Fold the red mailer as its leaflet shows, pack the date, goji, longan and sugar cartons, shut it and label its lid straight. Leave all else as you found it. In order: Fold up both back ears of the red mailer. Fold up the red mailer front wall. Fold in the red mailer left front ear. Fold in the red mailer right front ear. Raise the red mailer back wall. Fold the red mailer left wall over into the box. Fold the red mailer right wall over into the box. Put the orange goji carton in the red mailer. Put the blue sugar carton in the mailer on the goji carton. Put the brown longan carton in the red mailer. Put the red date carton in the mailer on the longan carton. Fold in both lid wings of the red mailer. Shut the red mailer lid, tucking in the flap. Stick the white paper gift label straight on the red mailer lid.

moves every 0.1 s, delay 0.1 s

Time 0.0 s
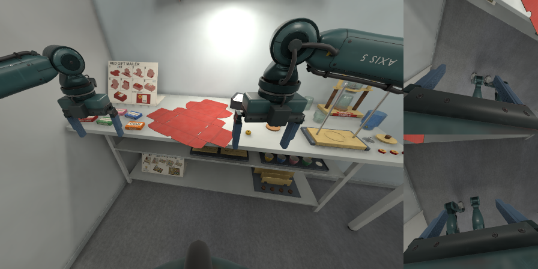C537 R532562320499600501600501502110e601519292 L416575345500600499600500502110e380530281

hold
R500497500 L500497500
R500491500e500491500 L500491500e500491500
R500485500e500484500 L500484500e500483500
R500484500e500482500 L500484500e500482500
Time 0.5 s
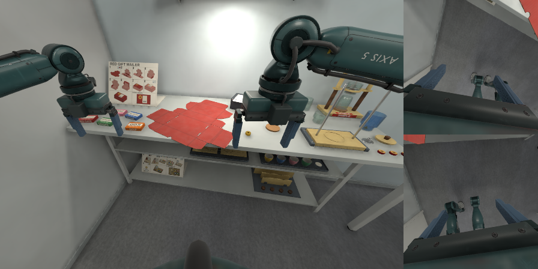C537 R532561320499600501600501502110e601520292 L416574345500600499600500502110e380531281

R500489500e500488500 L500489500e500488500
L500496500
hold
hold
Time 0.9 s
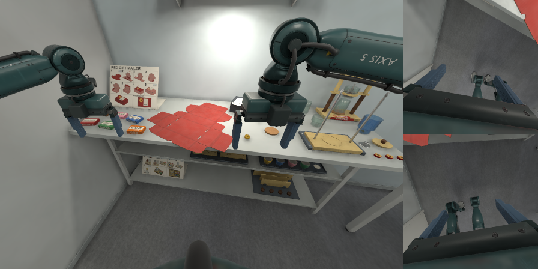C537 R532562320499600501600501502110e601519292 L416575346500600499600500502110e380530281

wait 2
B501501499
B502504497
B504507495
B505510493
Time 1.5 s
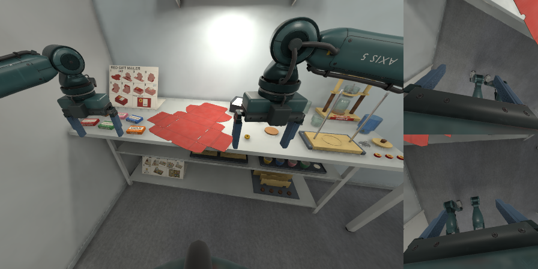C537 R532561320499600501600501502110e601519292 L416574346500600499600500502110e380530281

B507512490
B509515487
B510518485
B512521484
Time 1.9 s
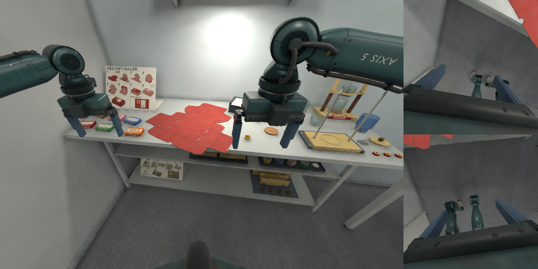C537 R532561320499600501600501502110e600519292 L416574346500600499600500502110e379530282

B513524482
B515526480
B516527478
B518529476
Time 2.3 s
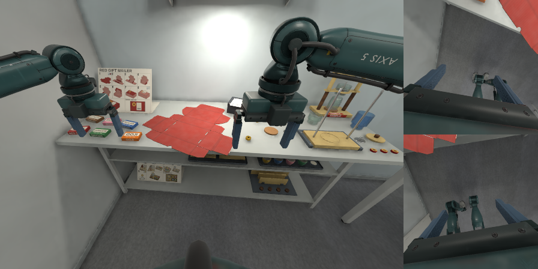C537 R532561320499600501600501502110e600519292 L416574346500600499600500502110e379530283

B518531474
B519533473
B520535473
B521536472
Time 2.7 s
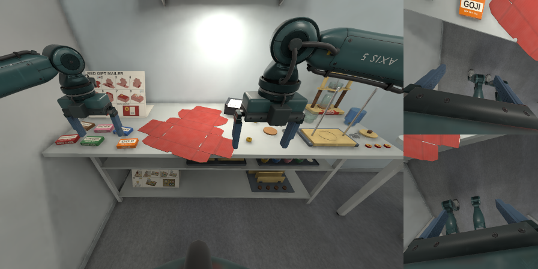C537 R532561320499600501600501502110e601519292 L416574346500600499600500502110e380530281

B522537470
B522537469
B522538469
B523538469
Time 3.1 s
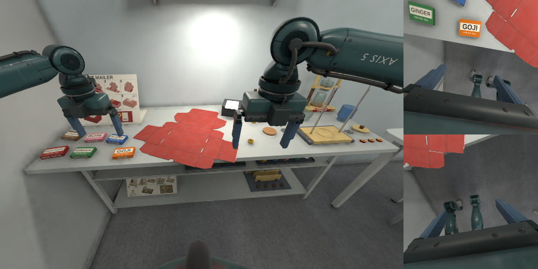C537 R532561320499600501600501502110e601519292 L416574346500600499600500502110e380530281

B523538470
B523539469
B522538469
B522537470
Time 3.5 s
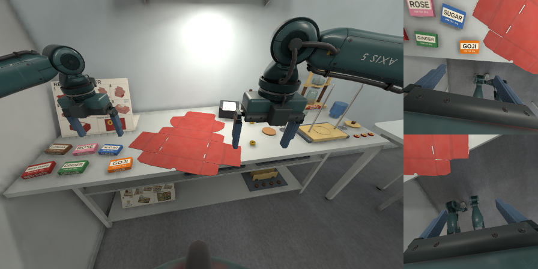C537 R532561320499600501600501502110e601519292 L416574345500600499600500502110e380530281

B521536471
B521536472
B520534473
B519533473
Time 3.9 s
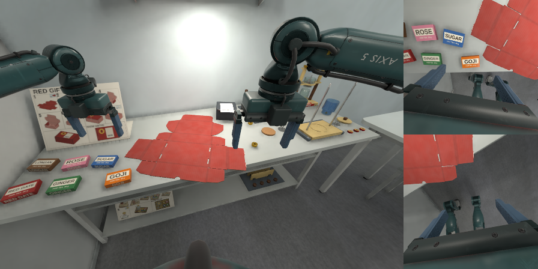C537 R532561320499600501600501502110e600519292 L416574346500600499600500502110e379530283

B518531475
B517530476
B516527478
B515525480
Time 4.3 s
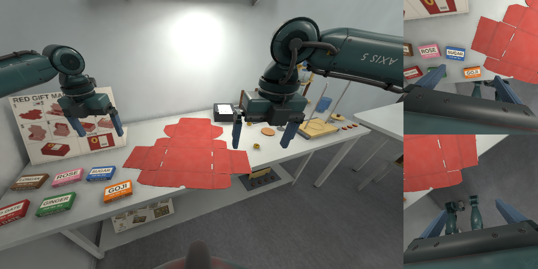C537 R532561320499600501600501502110e601519292 L416574346500600499600500502110e380530281

B513523482
B511520484
B510518486
B509515488
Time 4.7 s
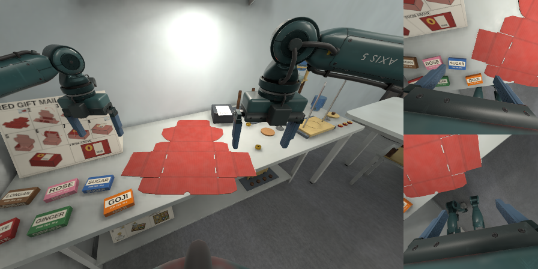C537 R532561320499600501600501502110e601519292 L416574346500600499600500502110e379530282

B507512490
B505509493
B503506495
B502503497
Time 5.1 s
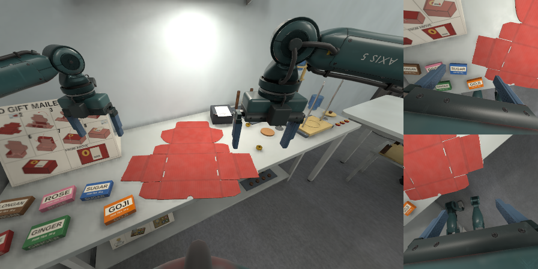C537 R532561320499600501600501502110e601519292 L416574346500600499600500502110e380530281

hold
hold
hold
hold
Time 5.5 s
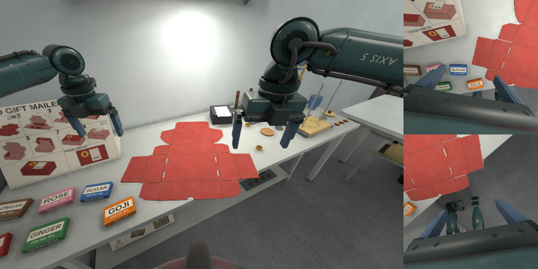C537 R532561320499600501600501502110e601519292 L416574346500600499600500502110e380530281

hold
R499500499
R497501497498501502500
R493502495496501504500
R490503493495502506500e501502500
R487502489493503507500e501500499
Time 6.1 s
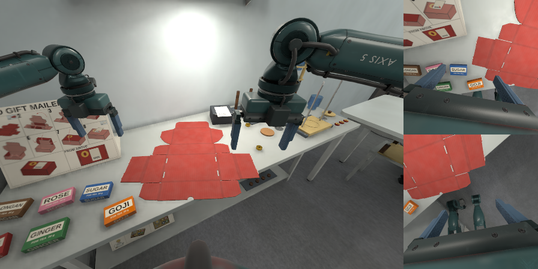C537 R530562318495600497600505501110e601520292 L416574346500600499600500502110e380530281

R483502486491505509500e502501499
R480501484489506511500e502503500
R477499482487507513500e502504500
R474497480485509514500e502505500
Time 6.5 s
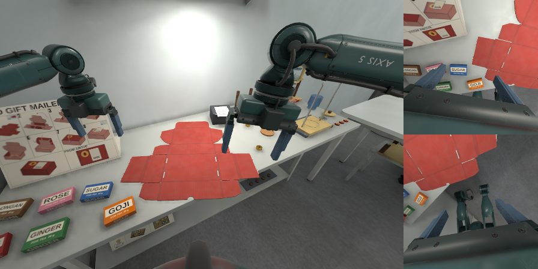C537 R522563312480596483598519492110e602521292 L416574346500600499600500502110e380530281

R472493479483510515500e502505500
R469489479480512516500e502506501
R468484480477514516500e502506501
R468479483475516516500e502506500
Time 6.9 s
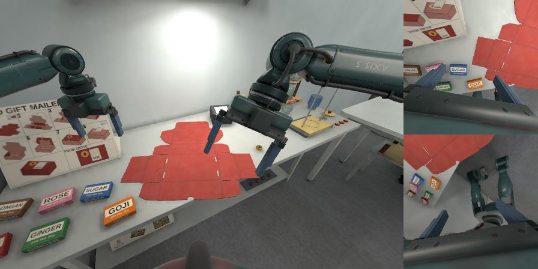C537 R511560304458584466590534472110e602522292 L416574346500600499600500502110e380530281

R468473488473518516500e502507500
R469469494470520515500e503508500
R470466502467522515500e503508500
R473465510465523514500e503509500
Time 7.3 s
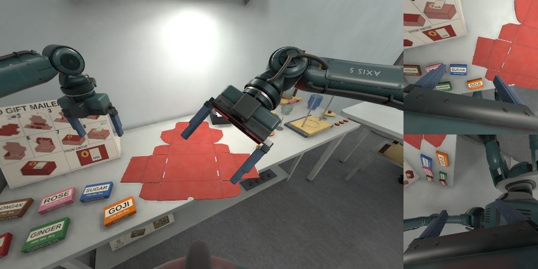C537 R495547299427548452565531431110e603526292 L416574346500600499600500502110e380530281

R477464520462524513500e502508500
R481467529460525511500e503507499
R484472538459526510500e502508500
R487478545458526509500e501507501
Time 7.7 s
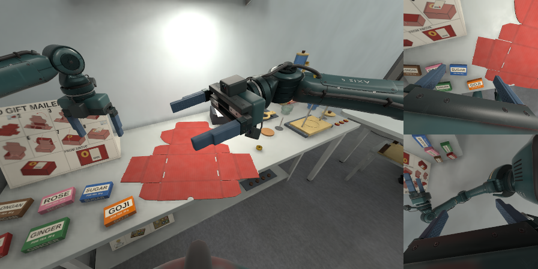C537 R485532309406508468531490406110e604529292 L416574345500600499600500502110e380530281

R492488551458525507500e501506501
R497500554457525504500e500505501
R502512555455525502500e500506501
R508524558451527501500e499507502
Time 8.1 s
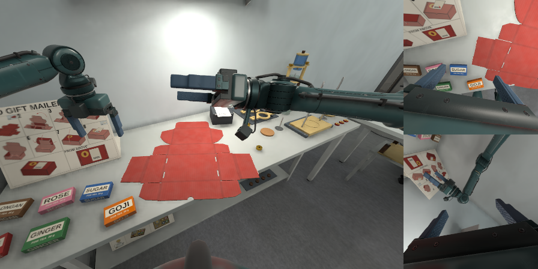C537 R483528332401491508500433426110e604531293 L416574345500600499600500502110e380530281

R515532562447529501500
R524535563446530503500
R531536558447532505500e499505502
R535539548449533507500e497504503
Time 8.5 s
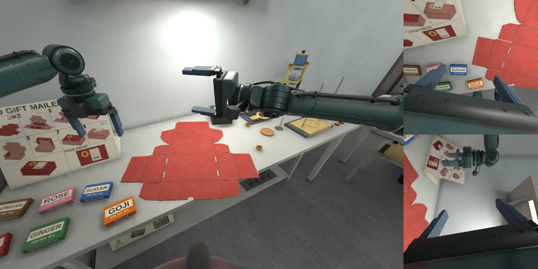C537 R491542358414512549487401501110e603533294 L416574346500600499600500502110e380530281

R538541539451534509500
R539541528454534509500
R540542518456535509500
R539540508459535508500
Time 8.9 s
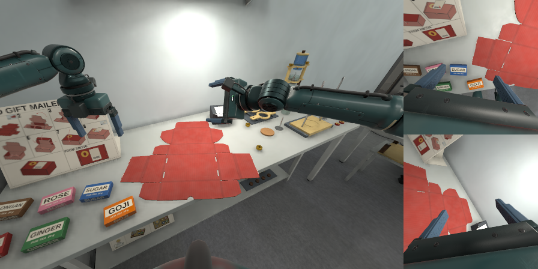C537 R505558372437542565513423562110e603535295 L416574345500600499600500502110e380530281

R536537499462534507500
R534535492464534506500
R532531487467533505500
R529526483470531504500
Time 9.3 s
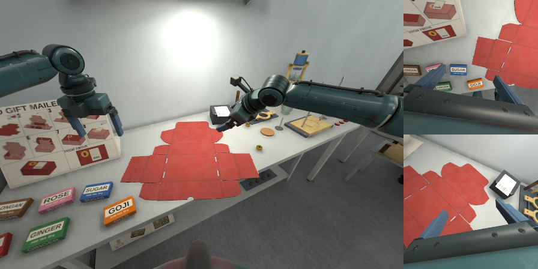C537 R521575373463573557558471576110e602536296 L416574346500600499600500502110e380530281

R526522480472529502500e498505502
R523518478475526500500e497506503
R520514478477524499500e499503501
R517510478480522498500e499502501
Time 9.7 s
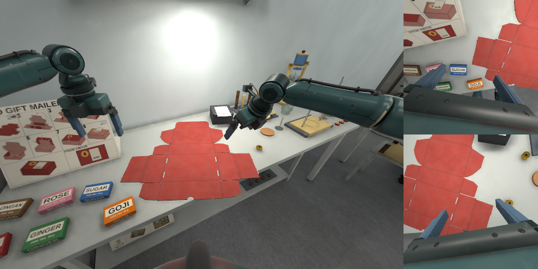C537 R534586363481593530589504544110e601538297 L416574346500600499600500502110e380530281

R514507480483519498500e499502501
R512506482485516497500e498501501
R510504484487514497500e498501501
R508501486490511497500e500502500
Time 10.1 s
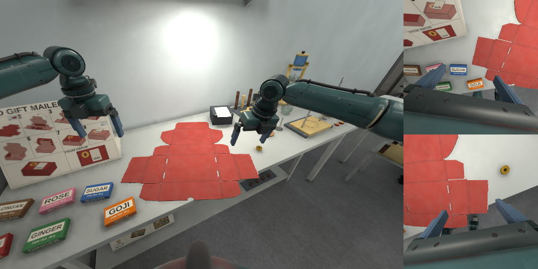C537 R539589356489599512598509519110e600538297 L416574346500600499600500502110e380530281

R506500490493508498500
R505501493494506499500
R502501496496503499500
hold
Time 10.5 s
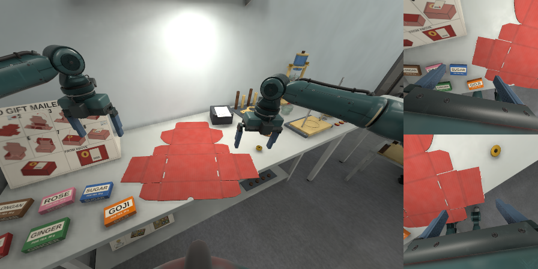C537 R542590351492600501600508504110e600539298 L416575346500600499600500502110e380530281

hold
hold
R500511507500500500460 L508517505500500498460
R500523513501500500460 L516534510500499497460
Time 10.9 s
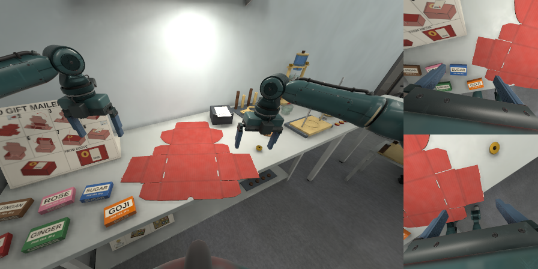C537 R542590350493600499600507503110e600539298 L416575345500600499600500502110e380530281

R500530513501500500460 L518542512500499497460
R500528508500500500461 L517541511501499496461
R500517503 L514542508
L509540506501499498500e505514507
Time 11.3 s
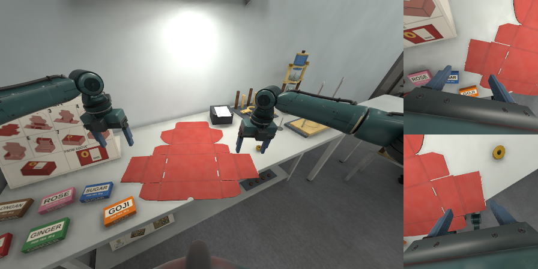C537 R542602355493600500600507503076e597545300 L424593350505600500600495503077e383539286

L505525503e503507504
L502508501
hold
hold
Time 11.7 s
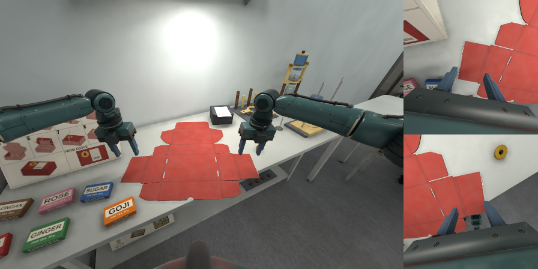C537 R542602355493600500600507503060e597545300 L426602351506600500600494504060e384541287

R506513506 L497515503500500499500
R511525511 L494531505
R511532511500499500500 L494539505500499500500
R508531508 L496536504
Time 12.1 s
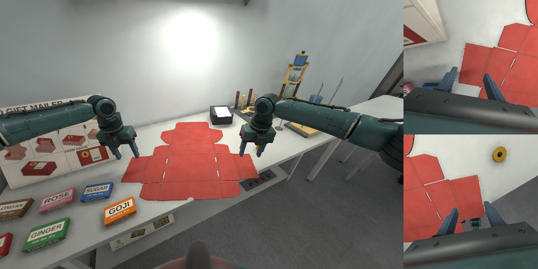C537 R545608358493600500600507503060e596548300 L425609352507600500600493504060e384544288

R504523504 L498526502
R501513502 L499515501
R501509500 L500509500
R500508500 L500508500
